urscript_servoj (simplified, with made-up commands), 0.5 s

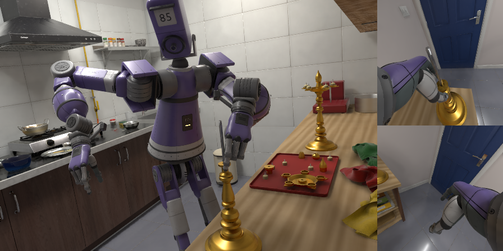R joints 78 134 -105 136 35 -18 80, 202 -456 172, 15 21 -97, 82 -57 0, 52, tips 15 1 124, 15 93 125, 7 43 75, -10 40 66. L joints 75 -5 -42 69 46 -76 19, 546 -169 249, -19 -28 -94, -81 58 -1, 28, tips 15 -17 124, 15 -77 125, 7 -43 74, -10 -40 66. Torso joints 502. Base. Camera 1151 -591 505, -86 46 -19, 49 86 -12
right: servoj([1.3580, 2.3435, -1.8350, 2.3760, 0.6129, -0.3202, 1.3950])
right: rq_move(116)
right: set_thumb([0.015, 0.001, 0.124])
right: set_index([0.015, 0.093, 0.125])
right: set_middle([0.007, 0.043, 0.075])
right: set_ring([-0.010, 0.040, 0.066])
left: servoj([1.3175, -0.0951, -0.7330, 1.2071, 0.7985, -1.3190, 0.3367])
left: rq_move(181)
left: set_thumb([0.015, -0.017, 0.124])
left: set_index([0.015, -0.077, 0.125])
left: set_middle([0.007, -0.043, 0.074])
left: set_ring([-0.010, -0.040, 0.066])
set_torso([0.502])
set_base([0.000, 0.000, 0.0000])

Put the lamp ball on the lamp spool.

right: servoj([1.3583, 2.3439, -1.8372, 2.3753, 0.6118, -0.3192, 1.3945])
right: rq_move(117)
right: set_thumb([0.015, 0.001, 0.125])
left: servoj([1.3720, 0.1237, -0.7420, 1.4187, 1.0275, -1.4071, 0.3969])
left: set_middle([0.007, -0.044, 0.074])
set_base([0.000, 0.000, 0.0001])
